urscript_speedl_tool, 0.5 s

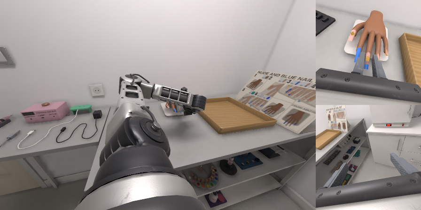R 394 153 -315, 64 42 64, 71 0 -71, 110. L 140 316 567, -14 58 80, 98 -1 17, 20. Base. Head 78 27. Camera 395, 0 45 89, 100 0 0

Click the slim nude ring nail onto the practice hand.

speedl(in_tool([0.000, 0.000, 0.000, 0.00, 0.00, 0.00]), a=5) # right
rq_move(0) # right
speedl(in_tool([0.020, -0.009, -0.017, -0.05, -0.02, 0.04]), a=5) # left
rq_move(213) # left
set_base([0.000, 0.000, 0.000])
set_head([0.00, 0.00])
